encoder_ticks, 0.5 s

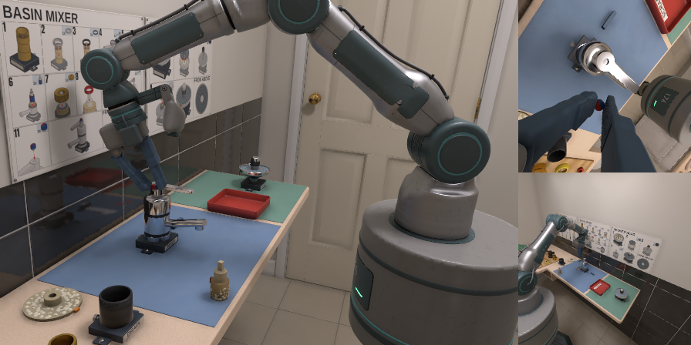R joints -2 47 70 -2 85 -95, 615 11 171, -38 -4 -92, -92 -12 38, 13. Torso joints 169. Base. Camera 396 845 472, 1 -95 -30, -100 -3 7
2028,2585,2845,2029,3016,969,13,169,0,0,2048

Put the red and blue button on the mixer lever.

2007,2535,2917,1861,2941,604,10,169,0,0,2048
